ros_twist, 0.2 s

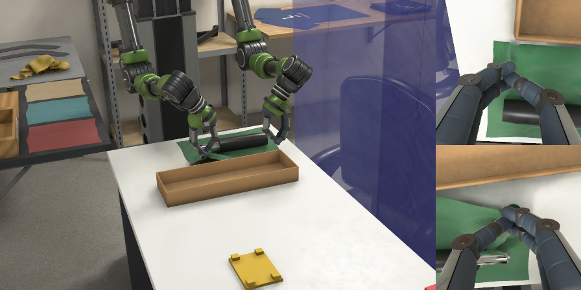R 566 -129 853, 0 0 -100, -14 -99 0, 0, tips 0 -3 144, 12 0 146, -12 3 147. L 598 114 852, 1 0 -100, -14 -99 0, 0, tips 0 2 144, 12 0 147, -12 0 146. Base. Camera 2053 -730 1604, -83 36 -42, 42 91 -5

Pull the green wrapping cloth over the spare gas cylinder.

right_twist: {linear: {x: -0.040, y: 0.008, z: 0.070}, angular: {x: 0.00, y: 0.00, z: 0.00}}
right_gripper: {position: 0.000}
right_thumb: {thumb_x: 0.000, thumb_y: 0.000, thumb_z: 0.000}
right_index: {index_x: 0.000, index_y: 0.000, index_z: 0.000}
right_middle: {middle_x: 0.000, middle_y: 0.000, middle_z: 0.000}
left_twist: {linear: {x: -0.040, y: 0.005, z: 0.064}, angular: {x: 0.00, y: 0.00, z: 0.00}}
left_gripper: {position: 0.000}
left_thumb: {thumb_x: 0.000, thumb_y: 0.059, thumb_z: 0.036}
left_index: {index_x: 0.000, index_y: -0.057, index_z: 0.027}
left_middle: {middle_x: 0.000, middle_y: -0.054, middle_z: 0.028}
cmd_vel: {linear: {x: 0.000, y: 0.000}, angular: {z: 0.00}}
